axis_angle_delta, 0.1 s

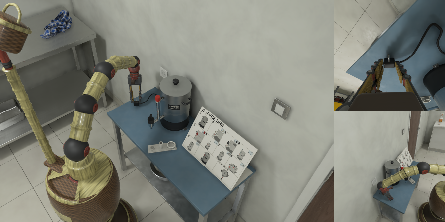R 688 161 62, -25 -18 -95, 56 -83 1, 39. Base. Camera -473 -905 1557, 57 39 -72, 57 -82 0

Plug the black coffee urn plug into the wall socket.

position: -1.8 -0.3 -0.1; rotation: 0.01 0.01 -1.00 27.0; gripper: 3.0
base: 0.0 0.0 0.0
